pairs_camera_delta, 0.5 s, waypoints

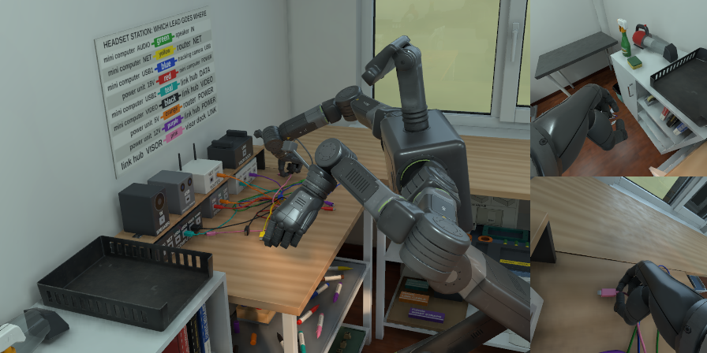R 84 1 2349, -6 87 49, 76 -28 59, 0, tips 14 40 105, 19 53 109, 7 45 62, -10 44 55, -22 42 51. L 22 141 1334, -29 77 57, 56 -34 75, 7, tips 17 -31 107, 18 -62 108, 6 -43 74, -10 -40 66, -22 -39 60. Base. Camera 907, -6 -92 -38

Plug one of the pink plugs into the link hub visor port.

R: position x=-1 y=+12 z=+9 rotation rx=+0.0 ry=-0.1 rz=+0.0 thumb thumb_x=+5 thumb_y=+9 thumb_z=-5 index index_x=+2 index_y=-10 index_z=-7 middle middle_x=+0 middle_y=+0 middle_z=+3 ring ring_x=+0 ring_y=-2 ring_z=+2 little little_x=+0 little_y=-1 little_z=+1 | L: position x=+0 y=+0 z=+0 rotation rx=+0.3 ry=-0.6 rz=-0.2 grip=-1 thumb thumb_x=+0 thumb_y=+0 thumb_z=+0 index index_x=+0 index_y=+0 index_z=+0 middle middle_x=+0 middle_y=+0 middle_z=-1 ring ring_x=+0 ring_y=+0 ring_z=+0 little little_x=+0 little_y=+0 little_z=+0 | base forward=+0 left=+0 turn_left=+0.0
